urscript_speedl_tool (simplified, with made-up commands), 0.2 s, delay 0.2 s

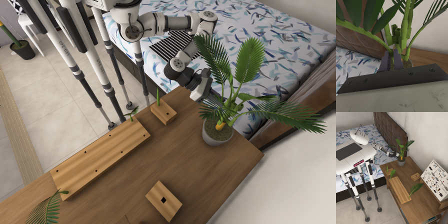R 217 490 351, 84 41 -36, -37 -7 -93, 11. Base. Camera 754, 1 85 52, 100 -2 0

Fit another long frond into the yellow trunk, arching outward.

speedl(in_tool([0.017, 0.009, 0.018, 0.01, 0.04, 0.01]), a=5)
rq_move(255)
set_base([0.000, 0.000, 0.00])
